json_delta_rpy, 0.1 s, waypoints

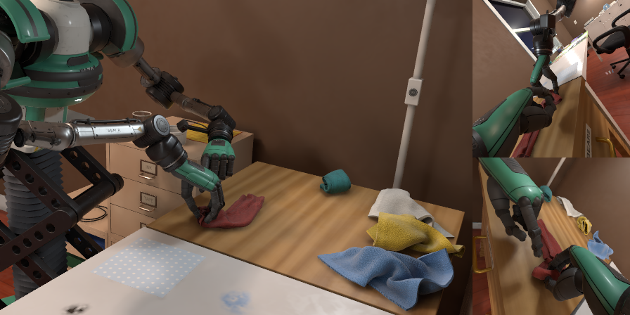R 457 -92 198, 4 2 -100, 90 43 4, 3, tips 16 41 121, 21 59 124, 4 59 124, -13 57 122, -27 59 109. L 438 20 205, 10 -43 -90, -21 87 -44, 0, tips 33 -78 95, 28 -110 121, 5 -41 64, -10 -37 59, -22 -38 54. Base. Camera 748 -1023 670, -22 92 -33, 97 25 7

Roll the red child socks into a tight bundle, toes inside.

{"right": {"position": {"x": 7.2, "y": 4.0, "z": 4.0}, "rotation": {"roll": -5.4, "pitch": 10.2, "yaw": 0.3}, "grip": 0.00, "thumb": {"thumb_x": 0.1, "thumb_y": 4.7, "thumb_z": -1.9}, "index": {"index_x": -0.1, "index_y": -5.0, "index_z": -1.1}, "middle": {"middle_x": 0.0, "middle_y": -2.1, "middle_z": 0.0}, "ring": {"ring_x": 0.0, "ring_y": -0.5, "ring_z": 0.0}, "little": {"little_x": 0.0, "little_y": -0.9, "little_z": 0.0}}, "left": {"position": {"x": 0.2, "y": 0.6, "z": 0.0}, "rotation": {"roll": -0.1, "pitch": -0.1, "yaw": -0.6}, "thumb": {"thumb_x": 0.2, "thumb_y": -0.7, "thumb_z": 0.1}, "index": {"index_x": 0.1, "index_y": 0.0, "index_z": 0.0}, "middle": {"middle_x": 0.0, "middle_y": 0.0, "middle_z": -0.1}, "ring": {"ring_x": 0.1, "ring_y": -0.3, "ring_z": 0.3}, "little": {"little_x": 0.2, "little_y": 0.4, "little_z": 0.4}}, "base": {"forward": 0.8, "left": -0.2, "turn_left": 0.0}}
